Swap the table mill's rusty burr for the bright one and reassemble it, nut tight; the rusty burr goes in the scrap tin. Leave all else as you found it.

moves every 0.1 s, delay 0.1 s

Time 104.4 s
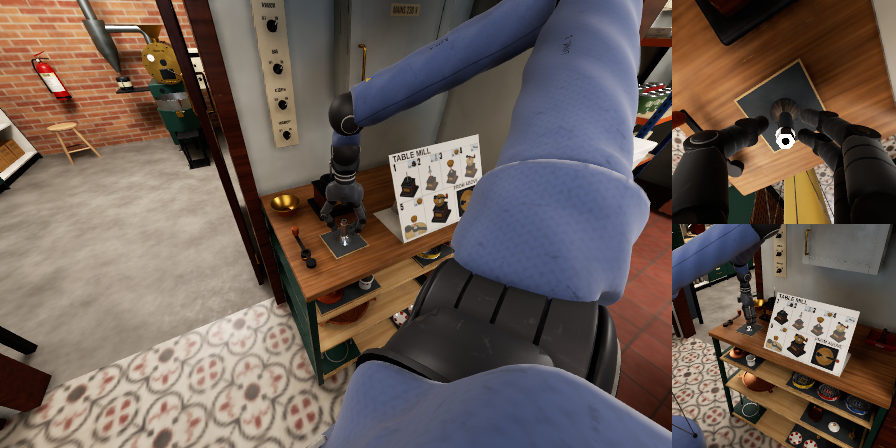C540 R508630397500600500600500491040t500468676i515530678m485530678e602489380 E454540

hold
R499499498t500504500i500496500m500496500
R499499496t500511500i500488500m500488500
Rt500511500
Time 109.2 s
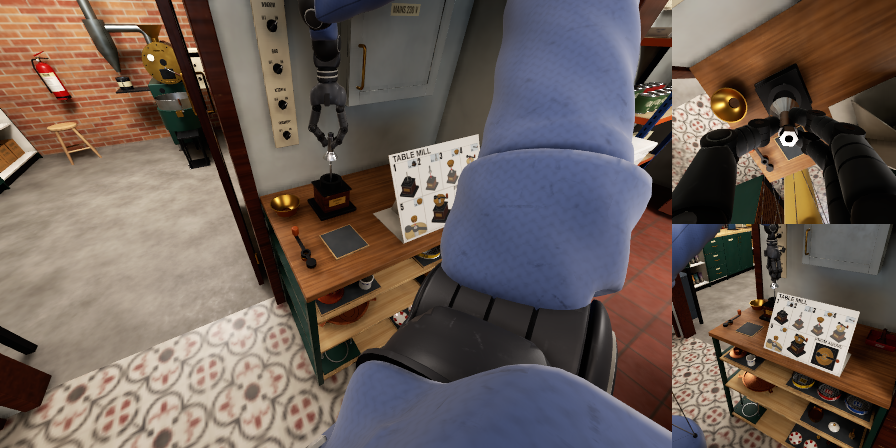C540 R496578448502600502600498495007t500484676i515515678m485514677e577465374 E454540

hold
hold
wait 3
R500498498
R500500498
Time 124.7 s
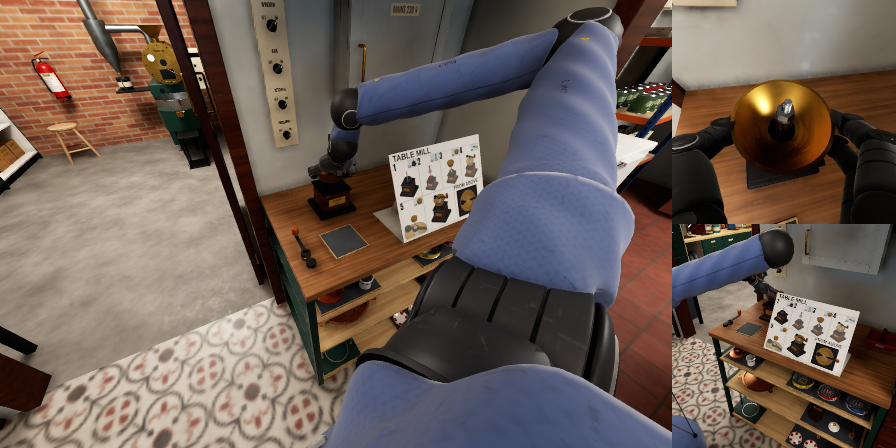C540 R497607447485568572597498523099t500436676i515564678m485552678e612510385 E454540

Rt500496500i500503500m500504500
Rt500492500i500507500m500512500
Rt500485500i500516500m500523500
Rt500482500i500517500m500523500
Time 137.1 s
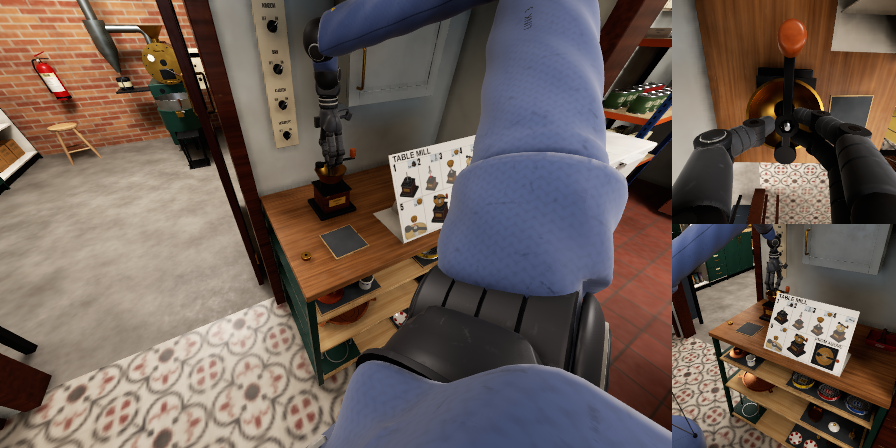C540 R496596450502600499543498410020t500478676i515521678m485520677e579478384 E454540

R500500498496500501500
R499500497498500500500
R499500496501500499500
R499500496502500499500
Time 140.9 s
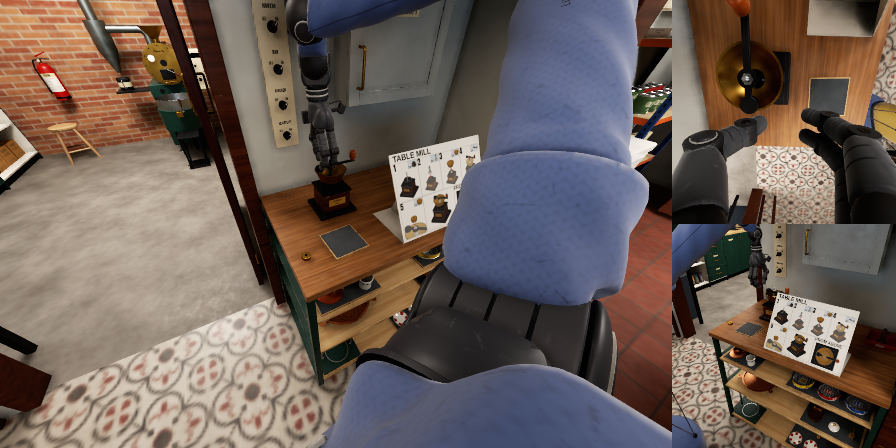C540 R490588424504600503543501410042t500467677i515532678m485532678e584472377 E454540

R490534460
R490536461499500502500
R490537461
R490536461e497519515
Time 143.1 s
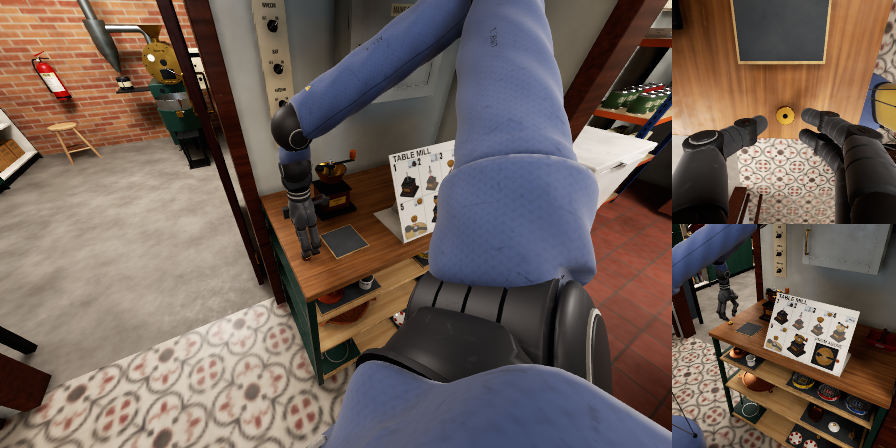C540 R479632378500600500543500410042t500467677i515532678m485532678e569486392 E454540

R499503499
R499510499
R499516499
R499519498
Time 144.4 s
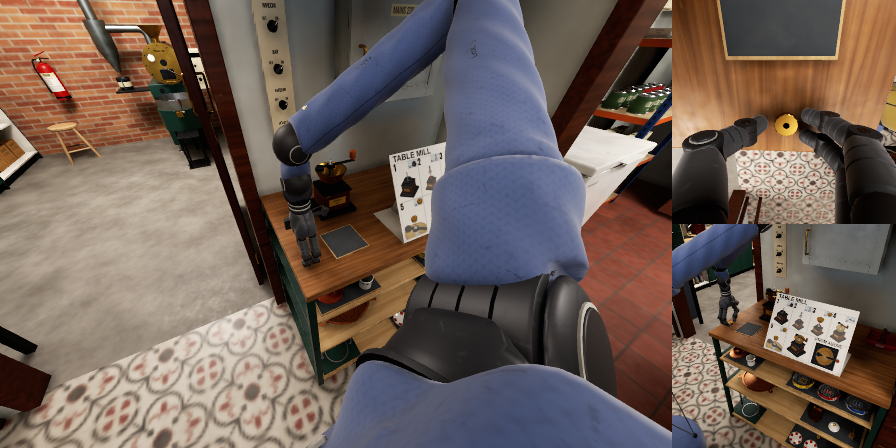C540 R478642378500600500543500410042t500467676i515532678m485532678e564491396 E454540

Rt500512500i500488500m500489500e502505503
Rt500503500i500498500m500499500
Rt500508497i500494498m500495498
Rt500515494i500489496m500490496
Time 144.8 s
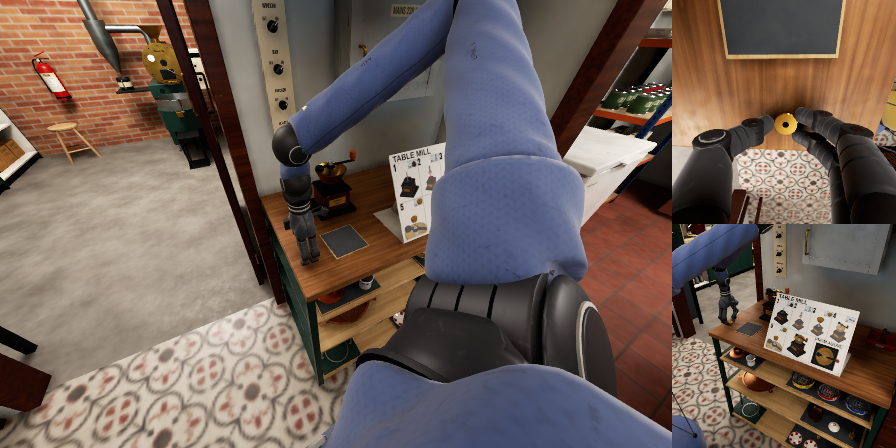C540 R478642378500600500543500410025t500475677i515523678m485523678e564492396 E454540

Rt500517494i500487496m500488496
hold
Ri500487496
R500500499
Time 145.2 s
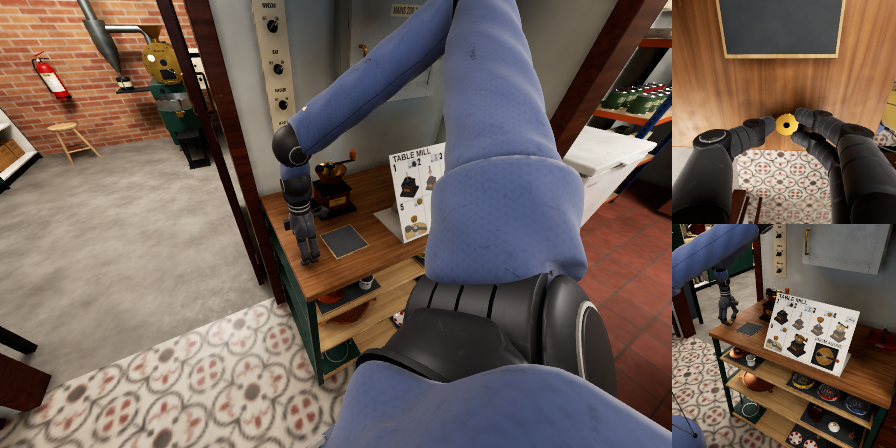C540 R478642378500600500543500410021t500478675i515522677m485520677e564492396 E454540

R500494498
R501485499
R502470504
R503460510
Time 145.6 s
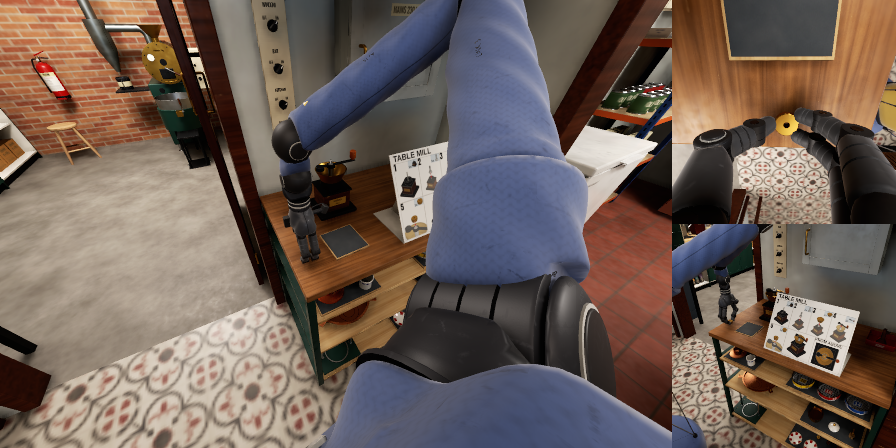C540 R478636379500600500543500410020t500478676i515522677m485520677e568488393 E454540

R505457521
R507459530500500500500
R508460534
R508461535
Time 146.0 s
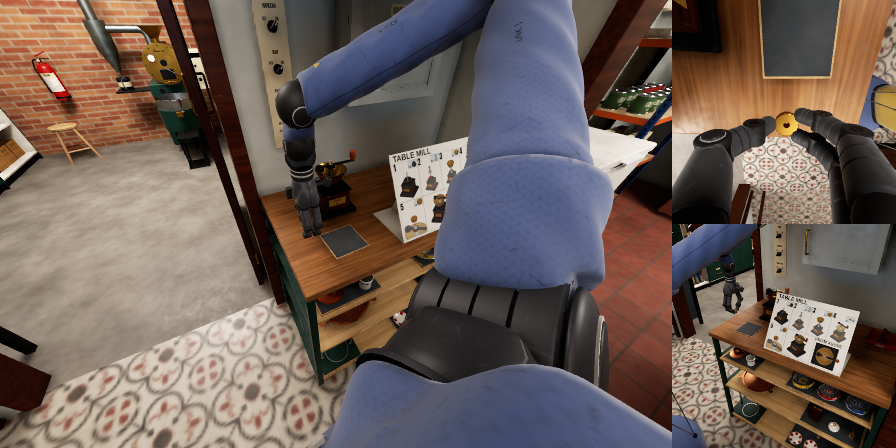C540 R481618391500600500543500410020t500479676i515522677m485520677e580483387 E454540

R508460535
R508460534
R508460534e510493491
R508460534
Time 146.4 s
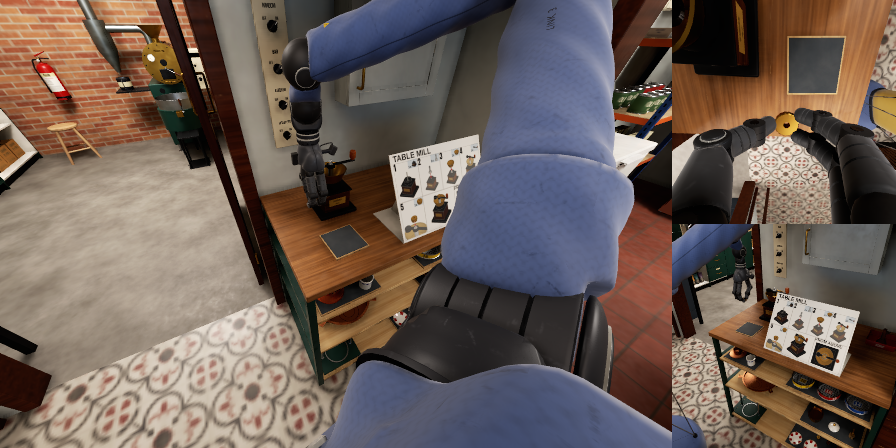C540 R484603405500600500544500410020t500479676i515522677m485520677e585480382 E454540

R509463536
R509465539
R509472542501500500500
R510479545
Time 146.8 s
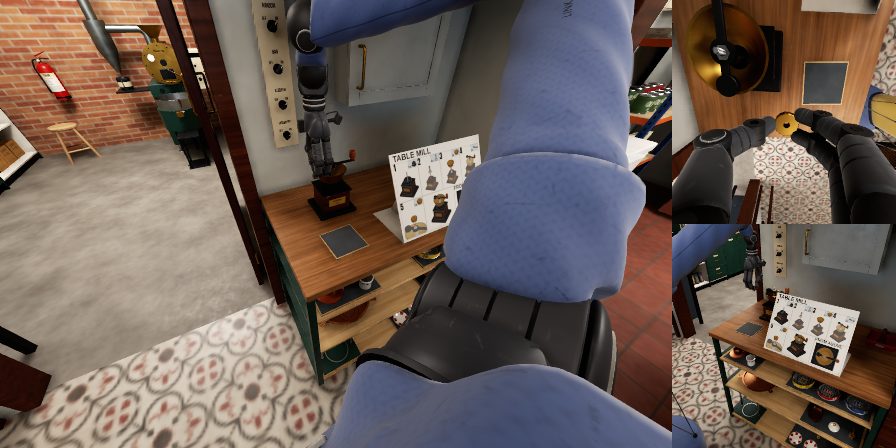C540 R488587425500600500544500410020t500479676i515522677m485520677e586474378 E454540

R511488547
R511496545
R508501535
R505502523
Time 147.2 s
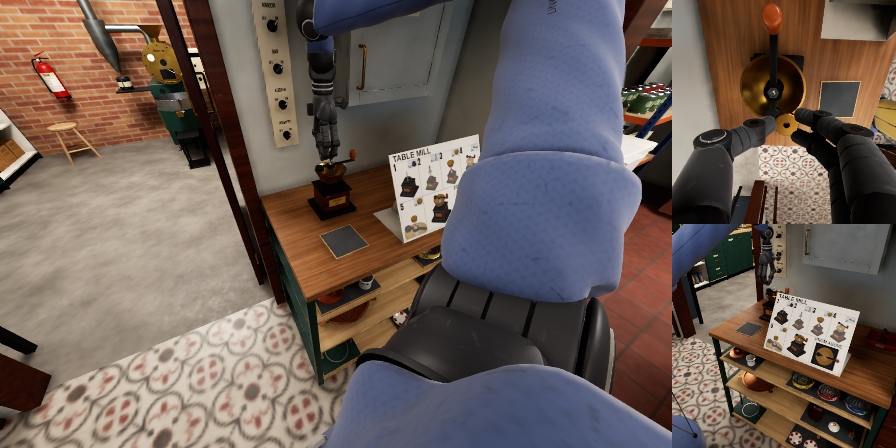C540 R492585444500600499544499410020t500479676i515522677m485520677e580473379 E454540

R503501510
R501499501
hold
hold
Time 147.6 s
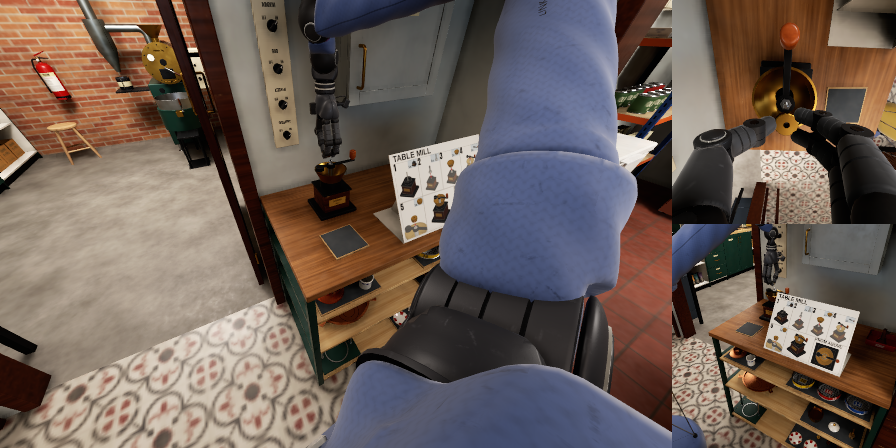C540 R493585447500600500544500410020t500479676i515522677m485520677e579474380 E454540

hold
R503499501
R506499502
R508500503
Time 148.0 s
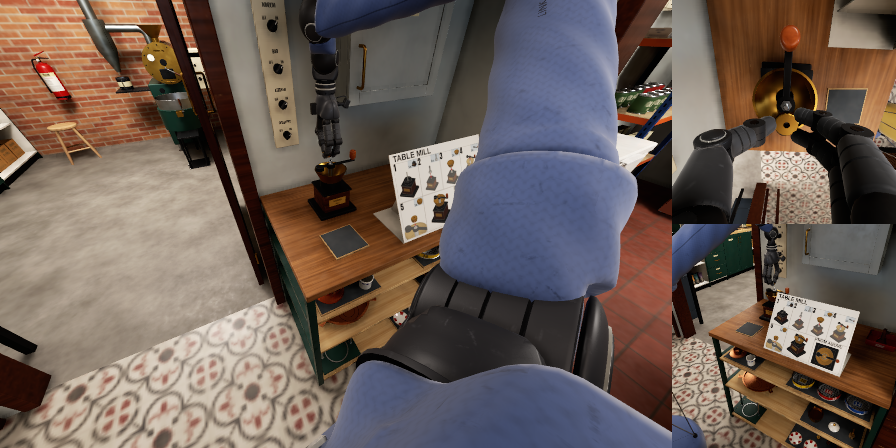C540 R494586448500600500544500410020t500479676i515522677m485520677e580474380 E454540

R508500503
R505503501
R502505499
R500504498
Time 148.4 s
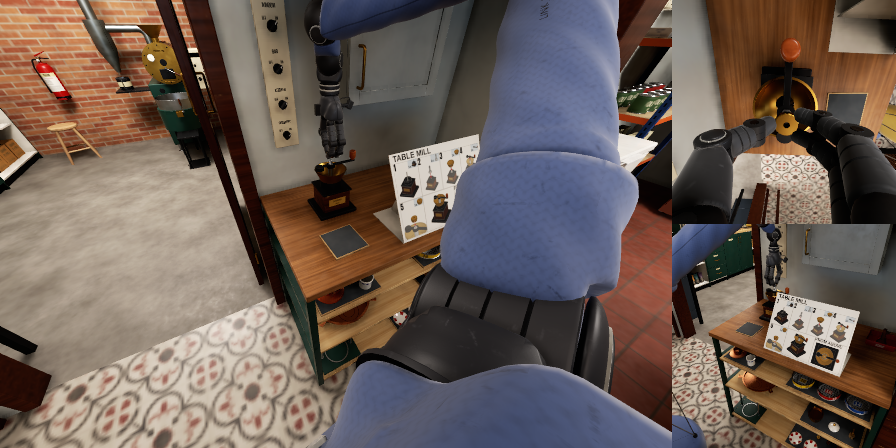C540 R496588450500600500544500410020t500479676i515522677m485520677e581475380 E454540

hold
hold
hold
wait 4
R500500498
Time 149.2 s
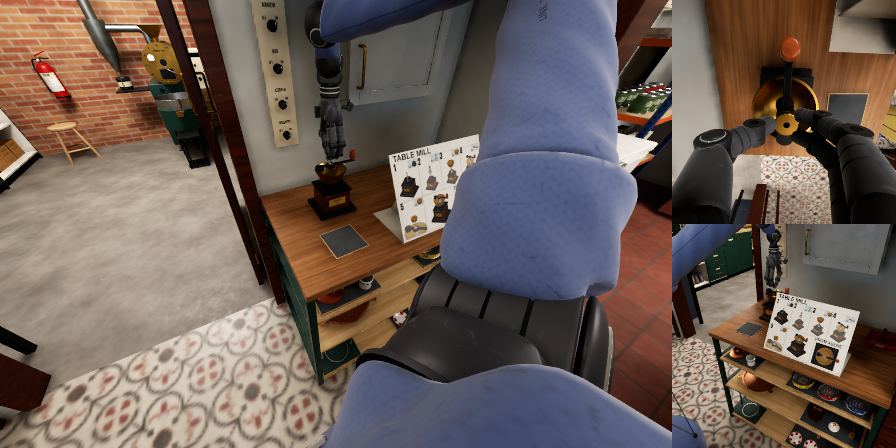C540 R496588449500600500544500410020t500479676i515522677m485520677e581475380 E454540

R500503498
R500506499
R500507499
R500506498e501510507
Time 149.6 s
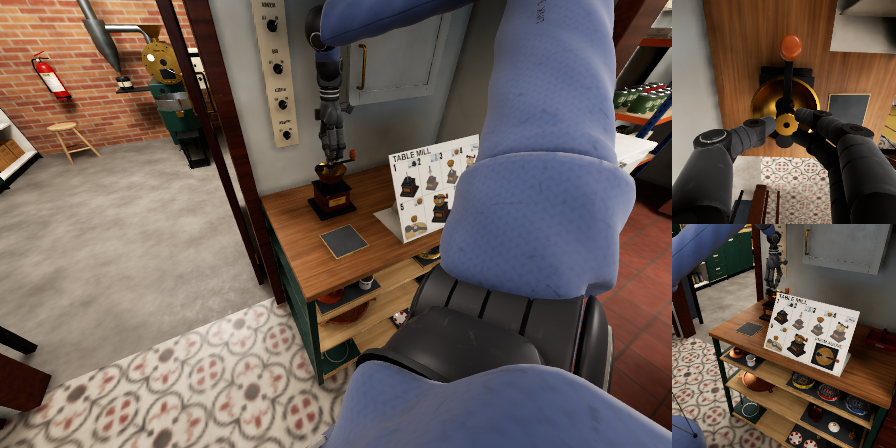C540 R496591449500600500543500410020t500479676i515522677m485520677e581476381 E454540

R500503498e501508506
hold
Rt500511496i500489497m500491497
Rt500513495i500488496m500489496
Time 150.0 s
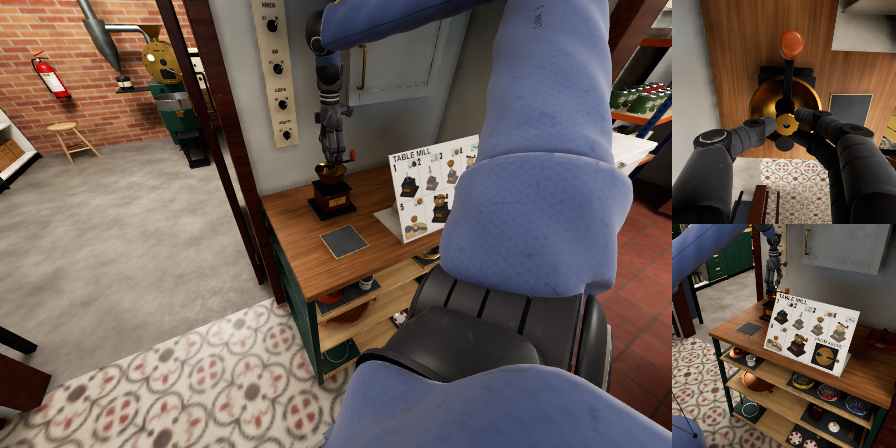C540 R496592449500600500544500410021t500478676i515522677m485521677e582478382 E454540

R501498499500502500500
R501498499500510500500m500490497
R501498499500520500500i500489497
R502498499500534500500
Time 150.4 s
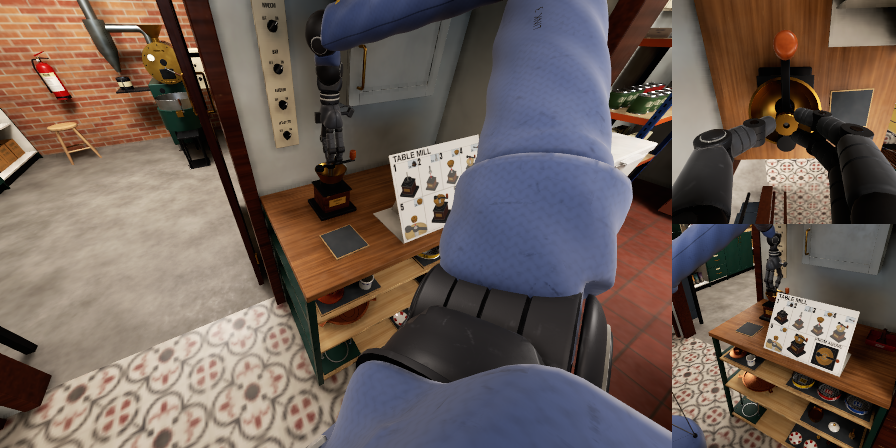C540 R496592450500600500529500404021t500478676i515522677m485521677e583479383 E454540

R502498499500545500500t500512496
R502498499499549500500
R502498499499549500500m500490497
R502498498500548500500m500491497
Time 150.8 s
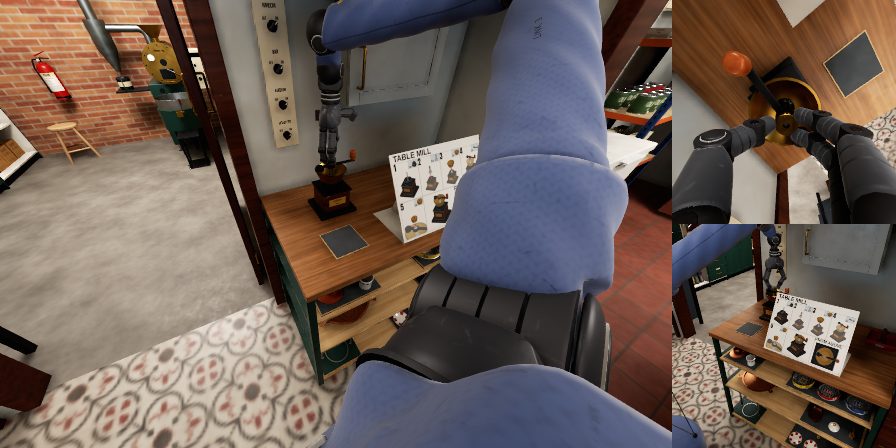C540 R497592450500600499461499408021t500478676i515522677m485521677e585484385 E454540

R502498498500548500500t500511496e506516508
R503499497500549500500
R502499497500548500500
R502498497499548500500
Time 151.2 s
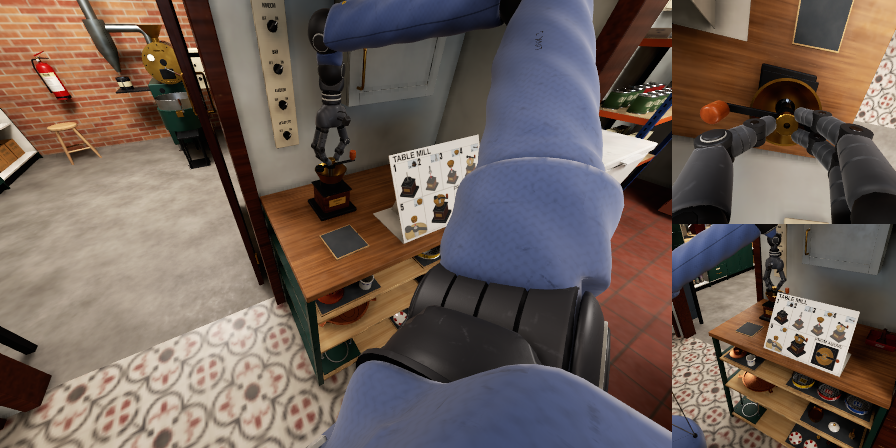C540 R497592449499600500409500458021t500478676i515522678m485521677e588489387 E454540

R502499497499548500500
R501499497499547499500
R501499497499545499500e496498500
R501499496500545500500
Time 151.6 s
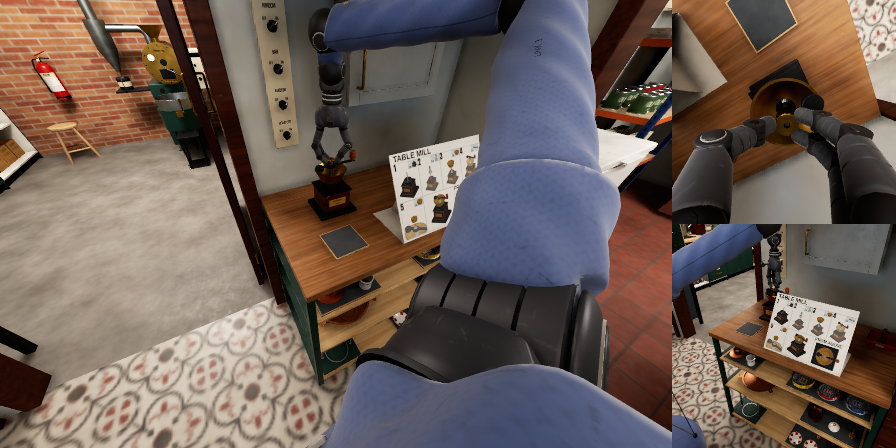C540 R497592449500600500404500526021t500479676i515522678m485521677e589490388 E454540

R501498496500547500500
R501499497499547500500e499504503
R500499497499546500500e495495499
R500498496500545499500
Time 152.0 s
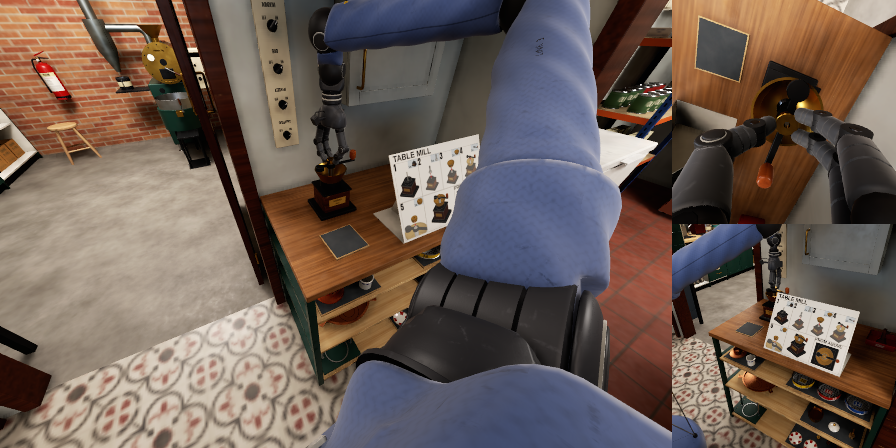C540 R497592448499600500437500577021t500479676i515523678m485521677e589491388 E454540

R500498497500545499500
R500499497499545500500
R500499497499532500500
hold
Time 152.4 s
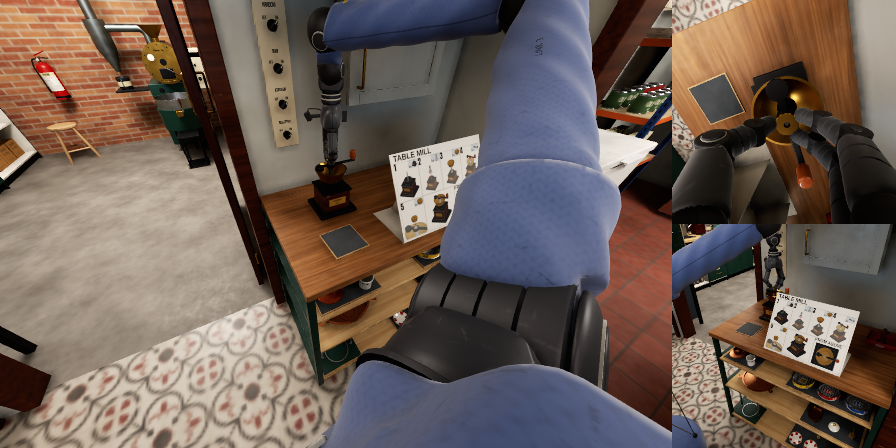C540 R497592448500600500500500600020t500479676i515523678m485521677e589491388 E454540

hold
R501499498500500500500
Rt500509497i500490497m500492498
Rt500504499i500496499m500497499
R501499498500499500500t500499500i500501500m500501500e497496499
R501498498500495500500t500498500i500502500m500502500e495489496
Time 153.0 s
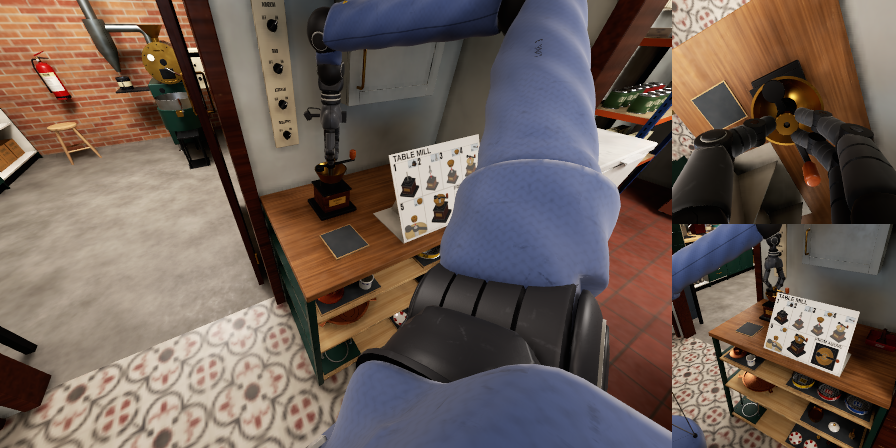C540 R497592448500600500503500600022t500478676i515523678m485521677e589491388 E454540

R501498498500490500500t500497500i500503500m500503500e497495499
R501497498500476500500t500496500i500503500m500504500
R501498499501461500500t500494500i500505500m500507500
R501497499501454500500t500495500m500505501e496495498
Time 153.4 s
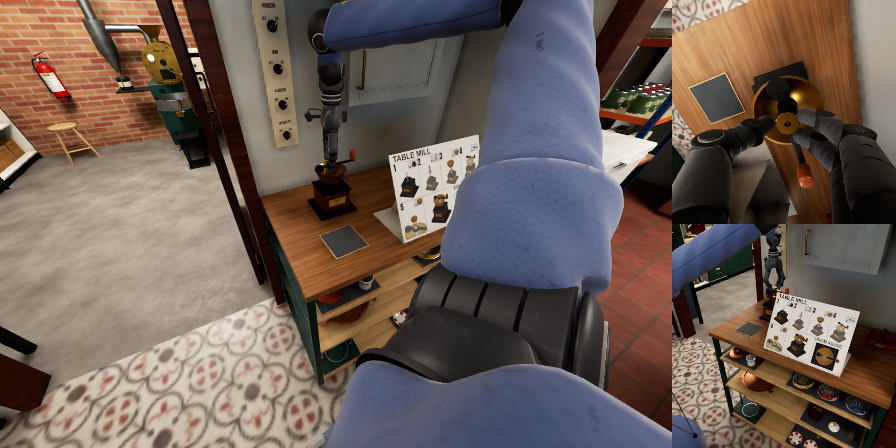C540 R497592448500600500476500597030t500474676i515527678m485525677e588487386 E454540

R501497499501452500500i500502500
R501498500501452500500t500498500
R500498500501453500500i500499500
R500498500500453500500
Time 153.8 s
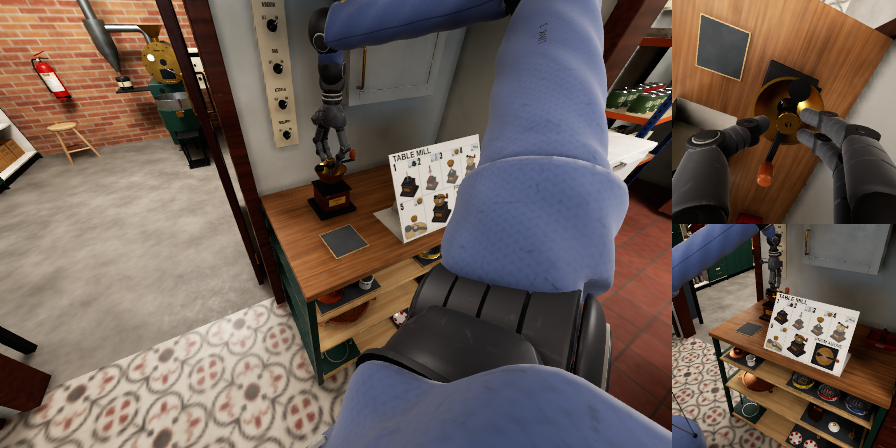C540 R498592448500600500418500557038t500470676i515530678m485529678e586483384 E454540

R500498500500452500500
R500498500501452500500
R499498500501452500500
R499498500501452500500
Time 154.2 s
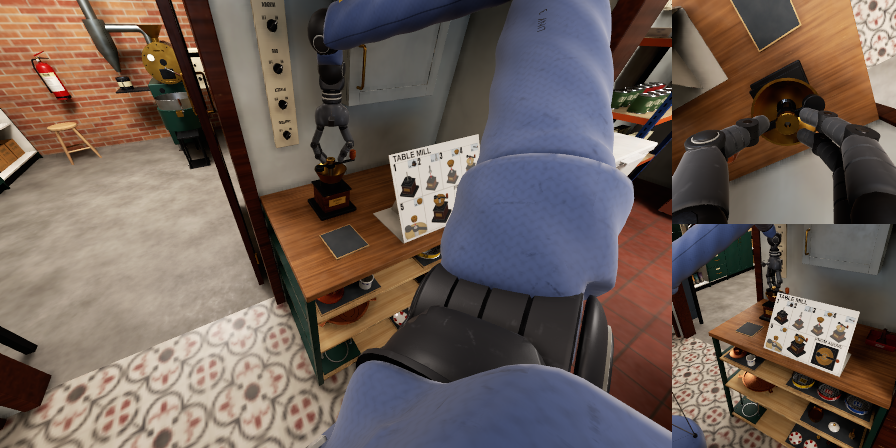C540 R498592449500600500401500487038t500469676i515529678m485529678e583477381 E454540

R499498500501452500500
R499498499501451500500
R498498499501450500500
R498498499501450500500
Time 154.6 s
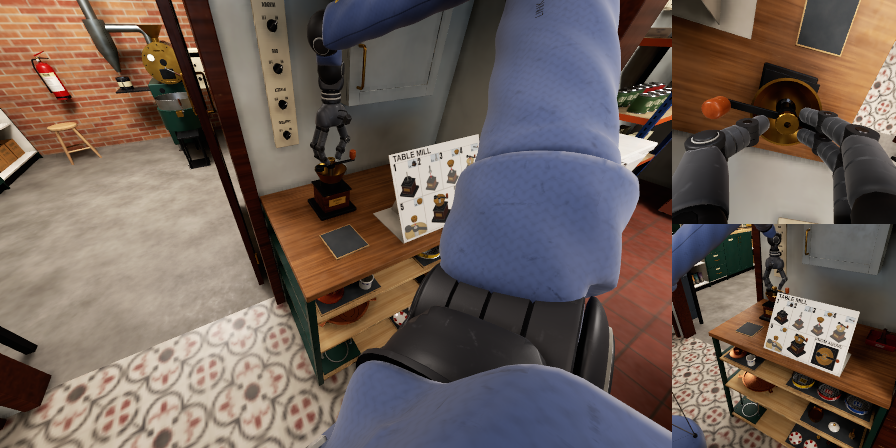C540 R497592450500600500436500424038t500469676i515529678m485529678e578471378 E454540

R498498499501450500500e489490496
R499498498501450500500
R499498498500450500500
R499498498500450500500
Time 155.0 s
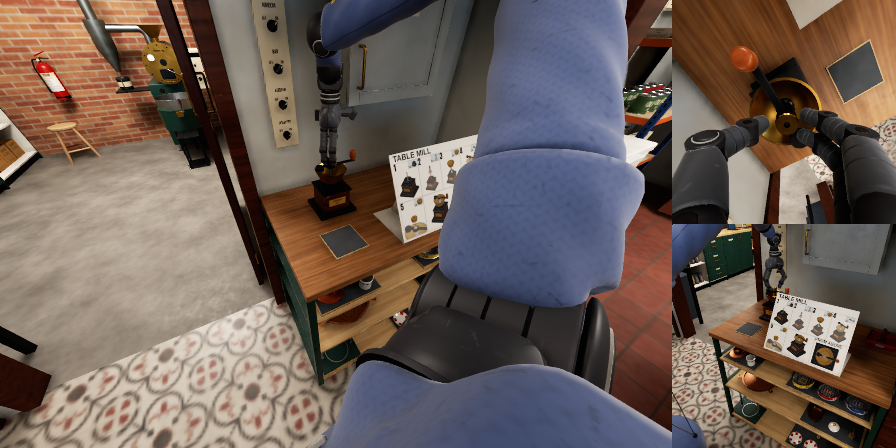C540 R497592450500600500506500400038t500469676i515529678m485529678e573465375 E454540

R498498498501449500500
R499498497501448501500
R499498497501448501500
R500498497501448500500
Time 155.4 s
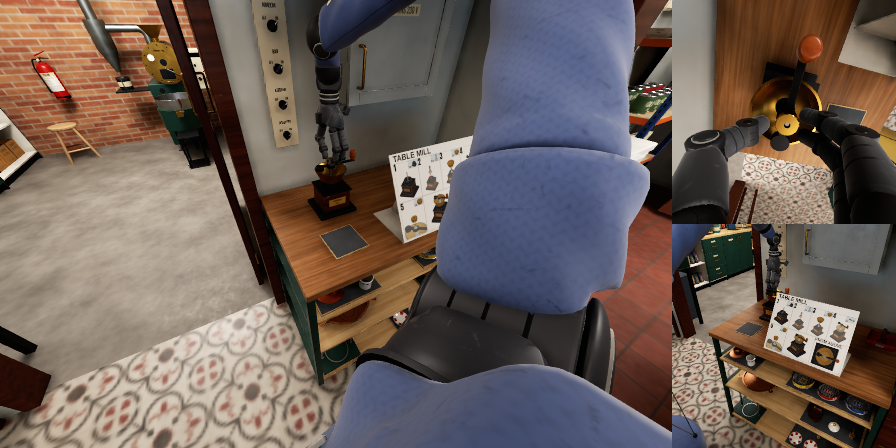C540 R496592449500600499575500434038t500469676i515529678m485529678e566458370 E454540

R500498497501448500500
R500498497501449500500
R501497497501450500500e486492494
R501497497501451500500e494498499
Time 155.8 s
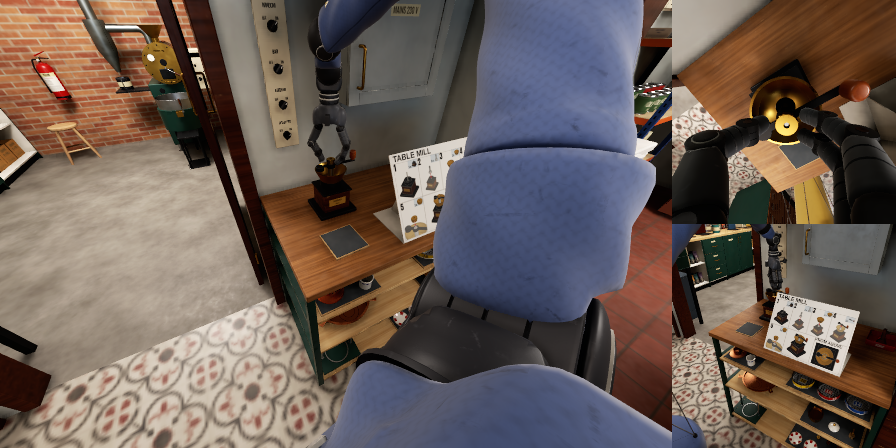C540 R496593449500600500600500497038t500469676i515529678m485529678e560452366 E454540

R502499497500452500500e499502503
R501499497500452500500e500503504
R501499498501454500500e500503504
R500498498501471500500
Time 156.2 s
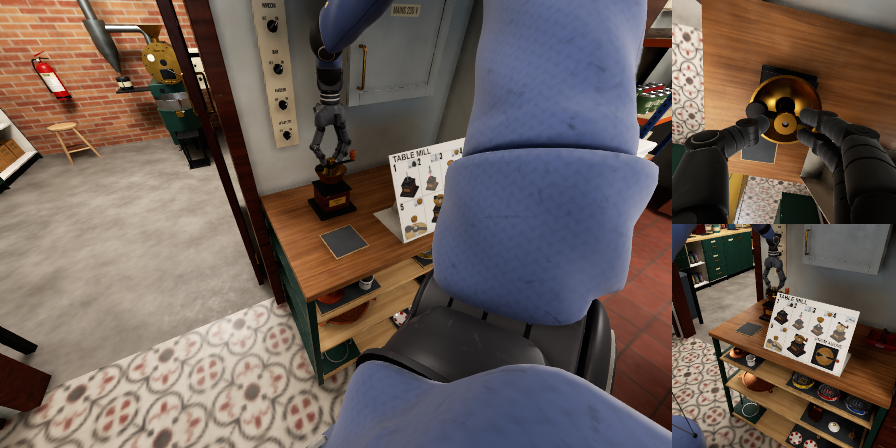C540 R496593448500600500570500571038t500469676i515529678m485529678e558451364 E454540

R500498498500489500500
hold
hold
hold
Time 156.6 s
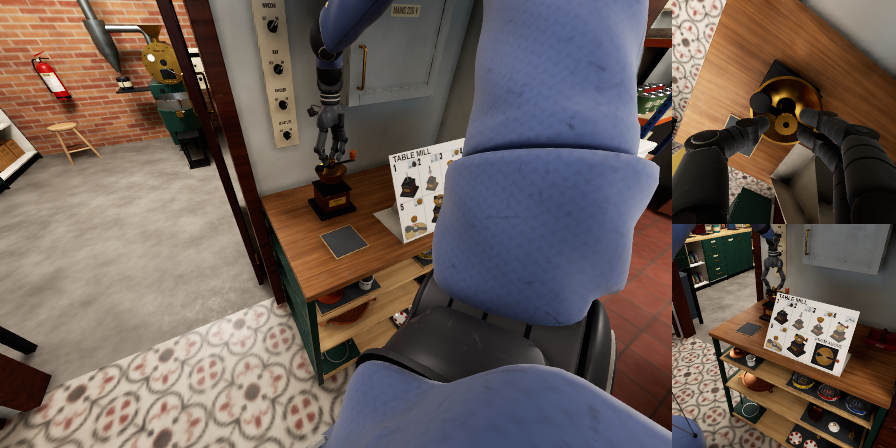C540 R497593448500600500556500583038t500469676i515529678m485529678e558451364 E454540

hold
hold
R500497497
hold
R501498498
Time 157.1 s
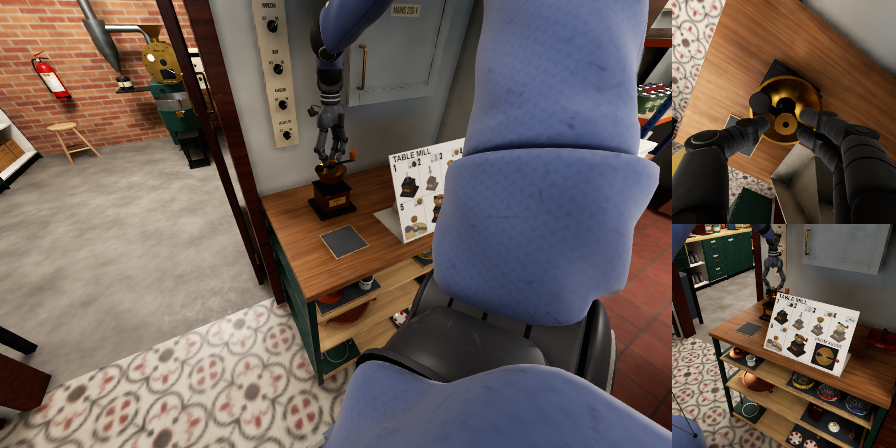C540 R497593448500600500556500583038t500469676i515529678m485529678e558451364 E454540

hold
hold
R499501499t500503500i500496500m500496500e504509509
R499502500t500511500i500488500m500488500e507512512
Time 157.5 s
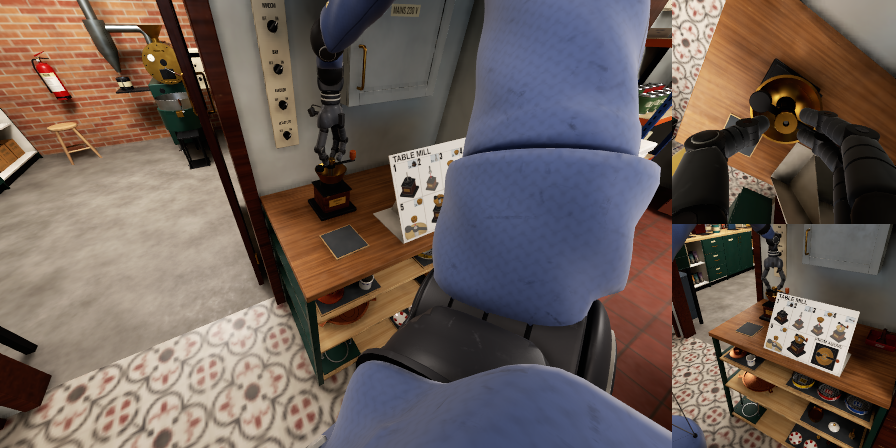C540 R497593448500600500556500583037t500469676i515529678m485529678e559451365 E454540

Rt500511500e504509509
R500499498t500502499i500498499m500498499
Rt500505497i500497498m500498498
Rt500510496i500493497m500494497
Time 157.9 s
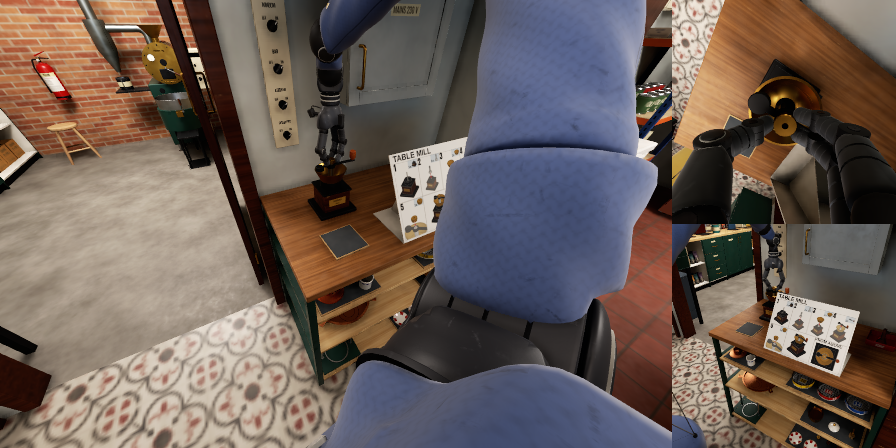C540 R497593448500600500556500583024t500475676i515523678m485522678e561453366 E454540

Rt500510496i500491497m500493497
R500498499500502500500t500507498i500494498m500495499
R500498499500510500500t500508498i500492498m500494499e512514512
R500498499500520500500e525524520
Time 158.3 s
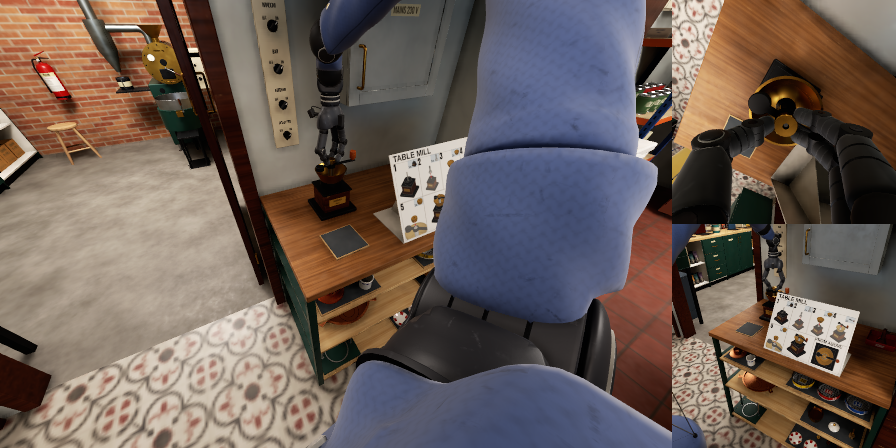C540 R497594448500600500559500581022t500477676i515522678m485521677e563455367 E454540

R500499499500534500500t500509497m500493498
R500499499500546500500t500510496i500491497
R499499499499551500500t500512496i500491497m500493498e514522516
R499499499499552500500t500513495i500490496m500492497
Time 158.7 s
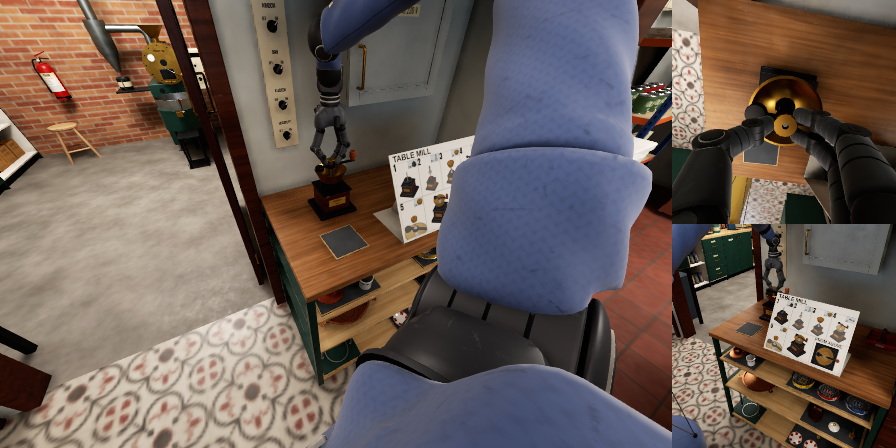C540 R496594448500600500593500537021t500477676i515521678m485520677e572463374 E454540

R500499500499551500500
R500499499500550500500i500490497
R501499499500549500500
R501499499499549500500
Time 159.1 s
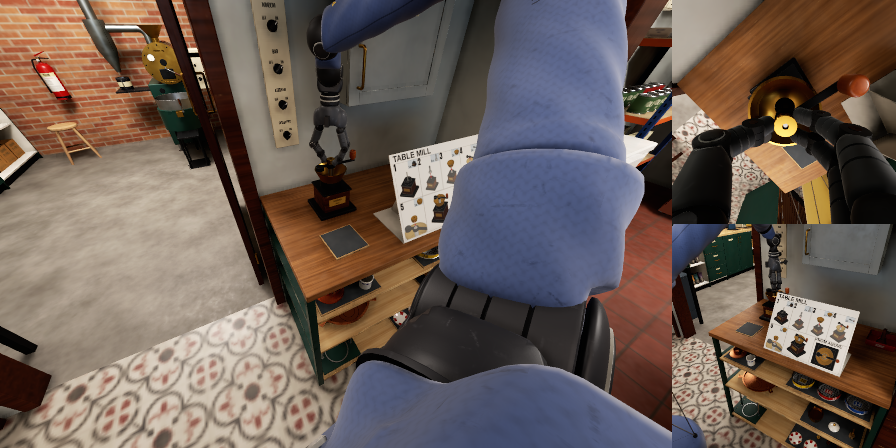C540 R496593449500600500592500462021t500477676i515521677m485520677e578470378 E454540

R501499499499550500500
R501499499500550499500
R502499499500548499500e503512508
R502499499499544500500
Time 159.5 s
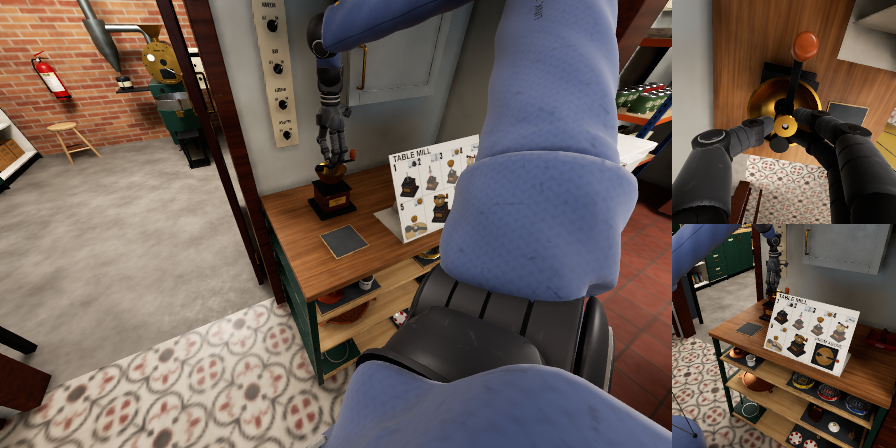C540 R496593449500600500541500409021t500477676i515520677m485520677e581476381 E454540

R502499498499544500500
R502499498500547500500
R502499498500549500500
R502499497499549500500
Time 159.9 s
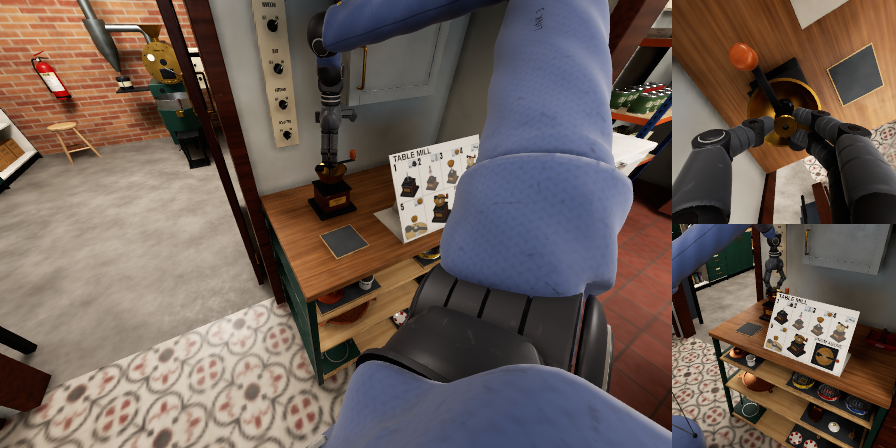C540 R497593449500600500473500404021t500477676i515520678m485520677e585481383 E454540

R502500497499549500500
R502499497499548499500
R502499496499547499500
R501500497500547500500m500489497
